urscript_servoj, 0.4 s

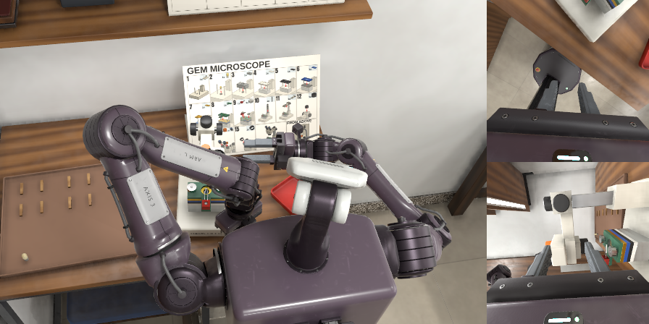R joints 26 35 -31 97 -47 27 126, 512 5 235, 15 99 0, 0 0 -100, 56. L joints 135 20 -122 138 -50 18 -125, 293 70 187, 0 0 -100, 52 -85 0, 34. Torso joints 829. Base. Camera -357 224 1404, 58 -14 -81, -17 -98 4
servoj([0.4551, 0.6170, -0.5375, 1.6877, -0.8287, 0.4714, 2.2060]) # right
rq_move(125) # right
servoj([2.3524, 0.3429, -2.1252, 2.4128, -0.8791, 0.3157, -2.1902]) # left
rq_move(176) # left
set_torso([0.829])
set_base([0.000, 0.000, 0.0000])

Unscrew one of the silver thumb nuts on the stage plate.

servoj([0.4863, 0.5584, -0.5735, 1.6580, -0.8184, 0.4265, 2.1964]) # right
servoj([2.3520, 0.3444, -2.1268, 2.4120, -0.8789, 0.3157, -2.1927]) # left
set_base([0.000, 0.000, 0.0002])
